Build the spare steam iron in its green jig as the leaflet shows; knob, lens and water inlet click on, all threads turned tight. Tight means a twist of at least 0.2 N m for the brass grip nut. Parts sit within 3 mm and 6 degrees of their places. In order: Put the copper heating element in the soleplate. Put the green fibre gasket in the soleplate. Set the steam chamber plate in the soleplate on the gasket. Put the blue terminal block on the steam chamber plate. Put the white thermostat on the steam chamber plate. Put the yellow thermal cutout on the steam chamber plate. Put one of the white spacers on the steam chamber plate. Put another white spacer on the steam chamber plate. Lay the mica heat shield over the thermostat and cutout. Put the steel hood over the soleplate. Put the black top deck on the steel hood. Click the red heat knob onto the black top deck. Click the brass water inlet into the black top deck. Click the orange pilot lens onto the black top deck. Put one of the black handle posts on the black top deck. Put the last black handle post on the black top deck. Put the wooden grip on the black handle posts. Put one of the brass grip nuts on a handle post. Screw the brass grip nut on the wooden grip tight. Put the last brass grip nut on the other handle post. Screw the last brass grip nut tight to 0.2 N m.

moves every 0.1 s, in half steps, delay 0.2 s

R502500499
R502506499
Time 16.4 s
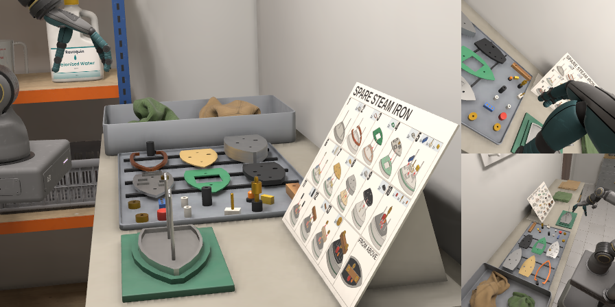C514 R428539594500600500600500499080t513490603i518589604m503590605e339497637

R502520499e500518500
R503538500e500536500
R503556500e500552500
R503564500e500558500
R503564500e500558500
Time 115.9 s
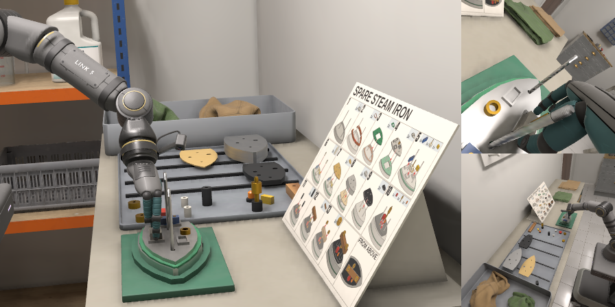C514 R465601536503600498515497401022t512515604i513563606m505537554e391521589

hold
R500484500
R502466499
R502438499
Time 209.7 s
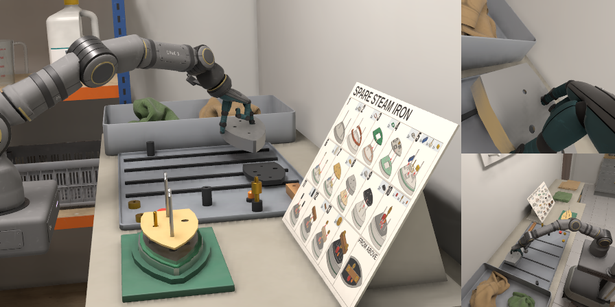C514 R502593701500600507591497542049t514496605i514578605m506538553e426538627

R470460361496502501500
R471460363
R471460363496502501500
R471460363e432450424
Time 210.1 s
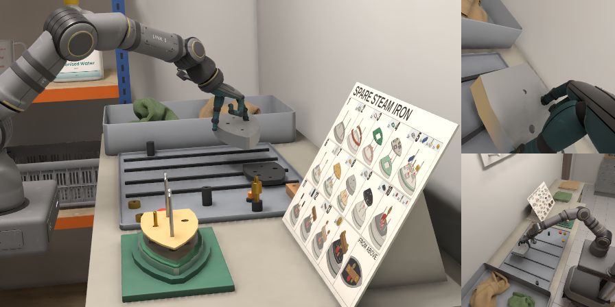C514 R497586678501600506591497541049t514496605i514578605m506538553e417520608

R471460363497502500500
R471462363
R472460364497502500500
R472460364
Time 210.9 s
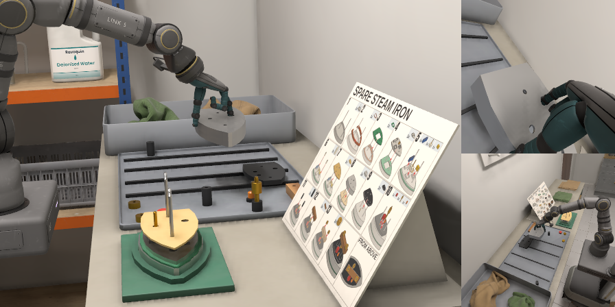C514 R488574635502600503592497539048t514497605i512578605m506538553e392508591

R472460364497500500500e443498461
R472462361t499537498
R471464363497502500500
R472466361
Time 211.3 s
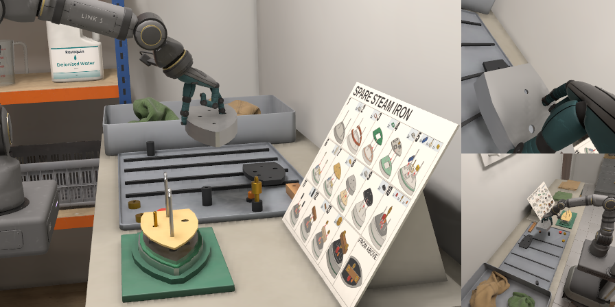C514 R483569613502600501592498539048t516497605i511578605m506538553e383507585

R471470363497502500500
R471474360
R471480360497502500500
R471484360
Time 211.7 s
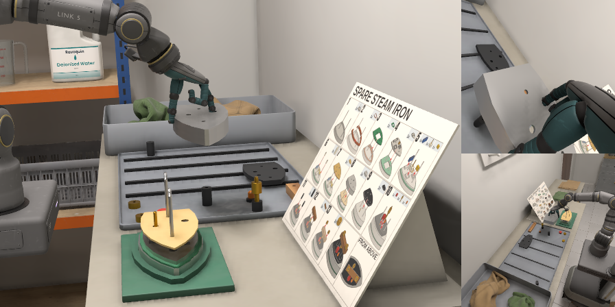C514 R479564592502600500592498538048t514497605i511578605m506538553e376510576

R471490360497502500500
R471494360497502500500t499537498
R471498360
R472504361496502498500
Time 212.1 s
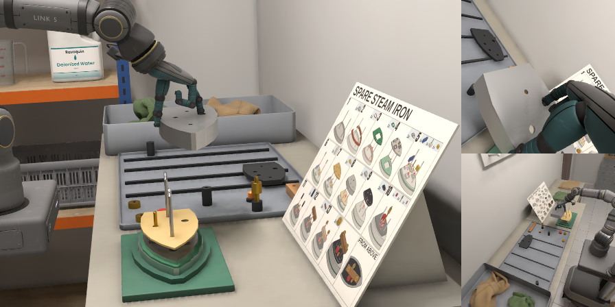C514 R474562570502600499593498537048t514497605i511578605m506538553e372514568

R472520367
R475540377496502501500
R480560406
R489572437
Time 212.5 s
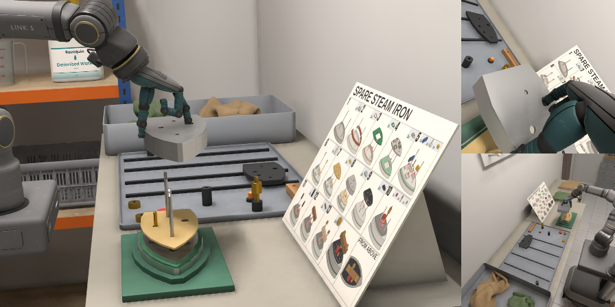C514 R470563550503600498593498537048t513497605i512578605m506538553e371518562

R495568468
R499554488499500498500
R500534497
hold
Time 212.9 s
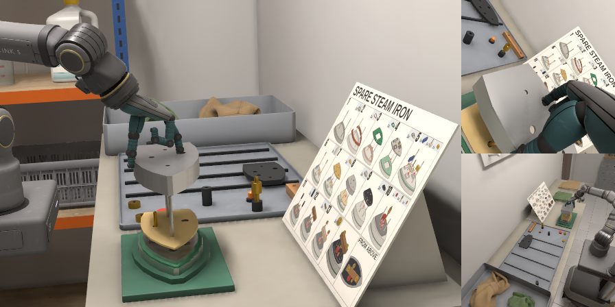C514 R468574537502600497593499536048t513497605i512578605m506538553e371524556

hold
hold
hold
Rt500537498i504467496
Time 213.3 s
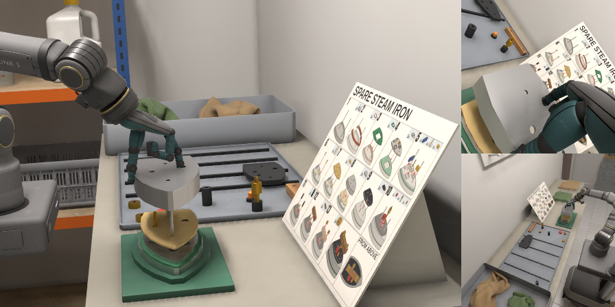C514 R467577537503600497593498536048t513497605i512578605m506538553e371524555

hold
R501498502
R501500504
hold
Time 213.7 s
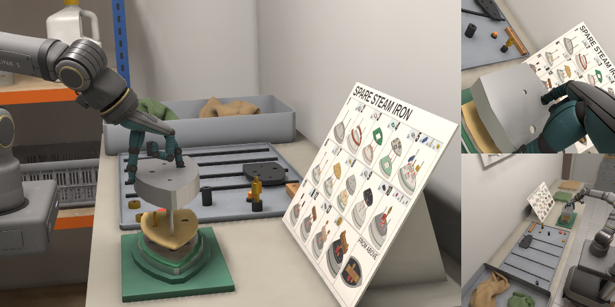C514 R467577537503600497593498536048t511497605i514578605m506538553e370524555

Rt504537499
hold
hold
R501500502500502500500
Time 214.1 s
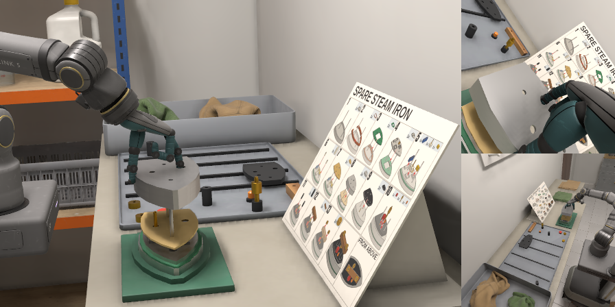C514 R467577537503600497593498536048t510497605i515578605m506538553e370524556

R500504500500504500500
R500506500500506500500t504537498
R500508500499508498500
R500510503
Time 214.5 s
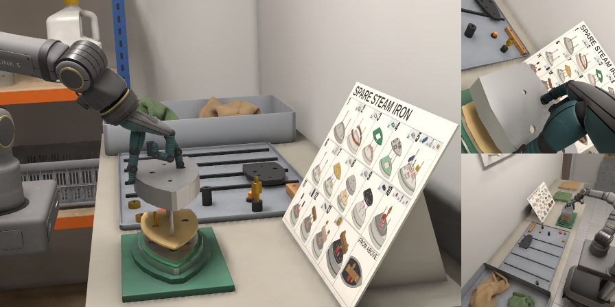C514 R467578537503600497594498535048t511497605i514578605m506538553e370524556

R500510503
R501510502t504537498i500467496
R500512500
R500512500
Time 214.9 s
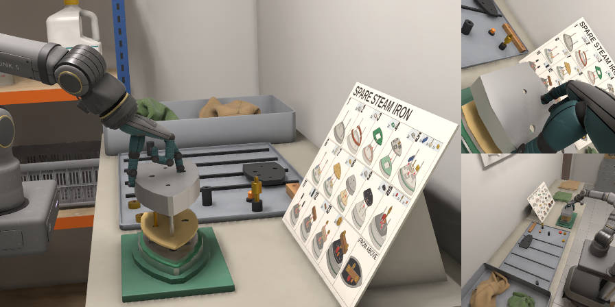C514 R467580538504600496595498532048t513498605i514579605m506538553e370523556

R500512500
R502514499
R503514500
R501498502
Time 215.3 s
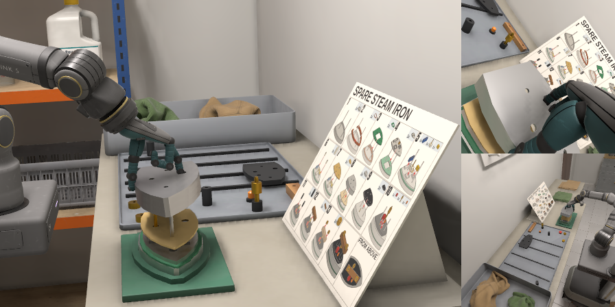C514 R467581538504600496595498532047t515498605i511577604m506538553e369524556

Rt500536498
hold
hold
hold
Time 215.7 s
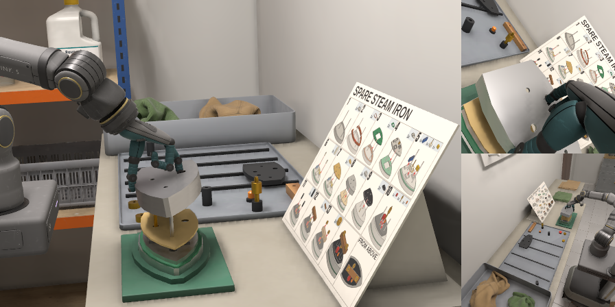C514 R467581538504600496595498532046t515498605i511576604m506538553e369524556

R502498499t499536498
hold
R502494499
R501490502
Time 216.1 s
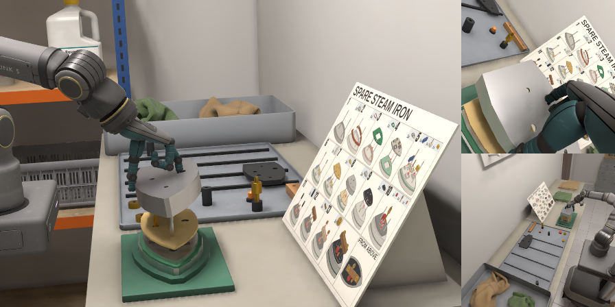C514 R467581538504600496595498532046t514498605i511576604m506538553e370524556

R501486502
R501486502
hold
hold
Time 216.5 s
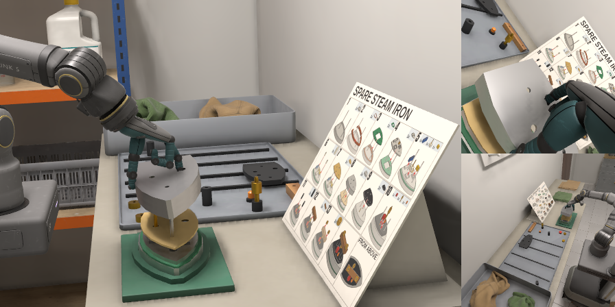C514 R467580538503600496595498532046t513498605i512576604m506538553e370523556

hold
hold
R501496502498498504500
R503494500495498507500t499537498
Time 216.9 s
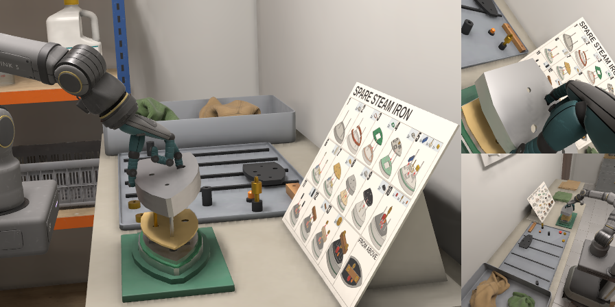C514 R467579538504600496595498532046t513498605i512576604m506538553e370523557

R503492500490494510500
R503492500487494513500
R503492500488494514500
R504494502490494513500
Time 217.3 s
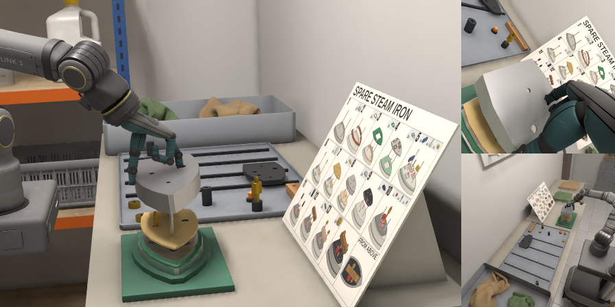C514 R467579537499600492594504534046t511498605i512576604m506538553e372522558

R503494500t502537498i503470497
hold
hold
hold
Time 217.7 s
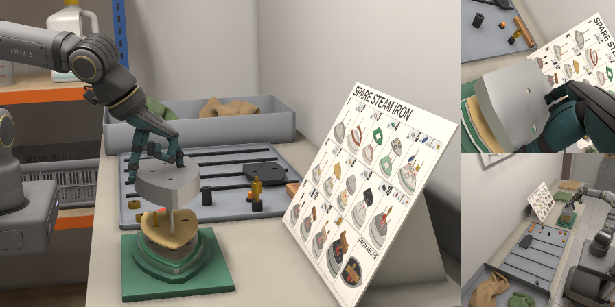C514 R467578537494599488593510537046t511498605i513576604m506538553e375521559

Rt503537499
hold
R501502502499502498500
R501506502499504498500
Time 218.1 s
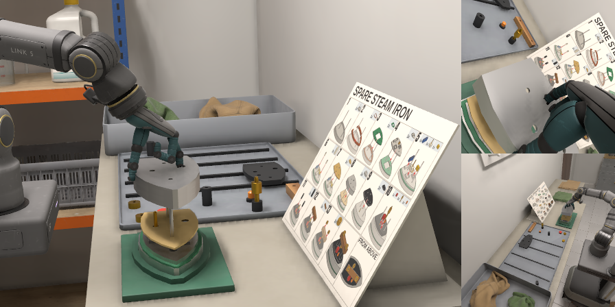C514 R467578537494599488592510537046t511498605i513575604m506538553e375521559

R501510502499506498500t504537498
R501510502499508498500
R500510500
R500510500
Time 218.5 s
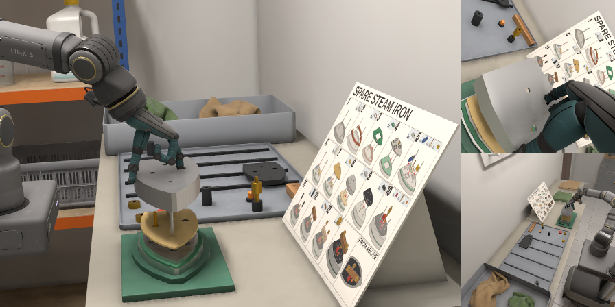C514 R467579537494599487593510535046t512498605i513576604m506538553e374521559

R500512500
R501512502
R501512502
R501512502
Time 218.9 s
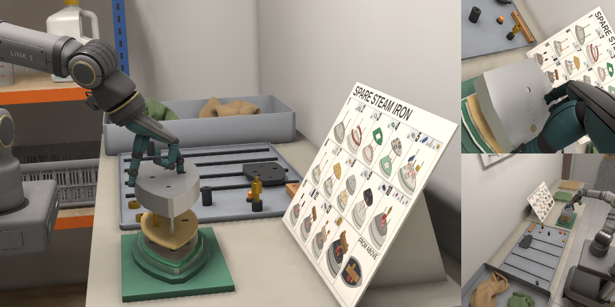C514 R467581537494599487594510533046t513498605i513576604m506538553e374520560

R500512500
R500512500
R501512502
R501512502
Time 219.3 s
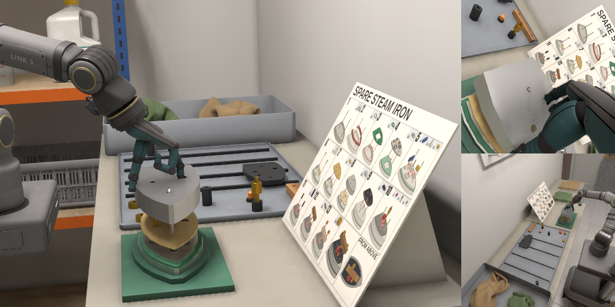C514 R467583537494599487594510533046t513498605i513576604m506538553e374521559

R501510502
hold
hold
hold
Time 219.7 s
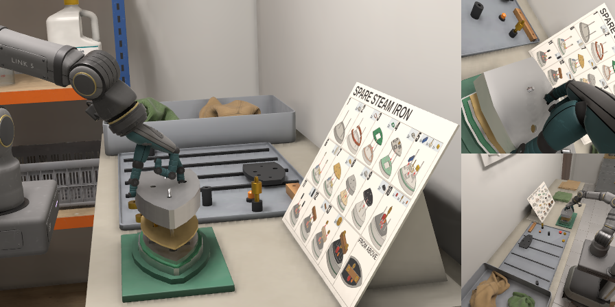C514 R467585538494599487594510533046t513498605i513575604m506538553e374521559

hold
R500504500489498496500
R500508500482498494500
R500512500482498494500
R501514502
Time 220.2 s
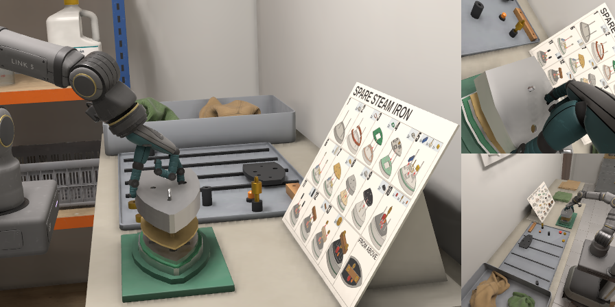C514 R467585537495599485594510533046t513498605i513576604m506538553e374520560

R500522500493498498500
R500528500
R501534502
R501534502500500500500
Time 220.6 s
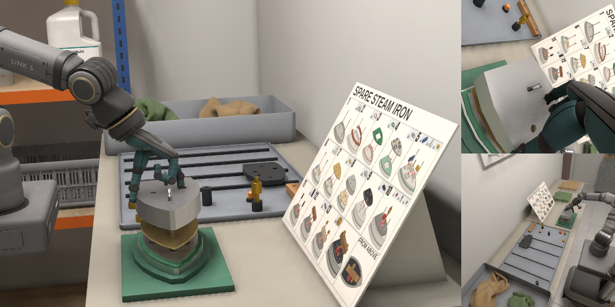C514 R467588537498598478594510533046t513498605i513576604m506538553e373520560

R501536502
R501536502
R500536500
R500532500
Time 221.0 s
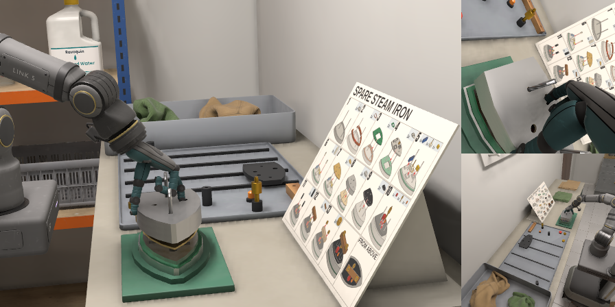C514 R467593537498598478594510533046t513498605i513576604m506538553e374520559

R500526500
R500520500
R500520500
hold
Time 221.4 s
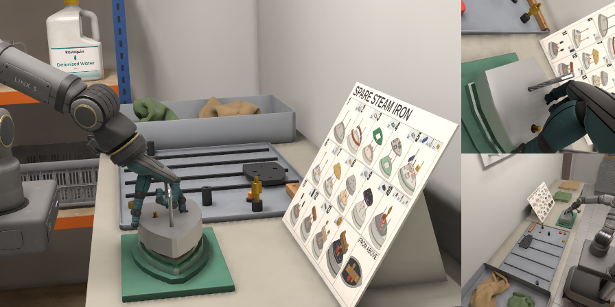C514 R467598537499598478594509533046t513498605i512575604m506538553e375522558

Rt502534499i504468496
hold
hold
hold
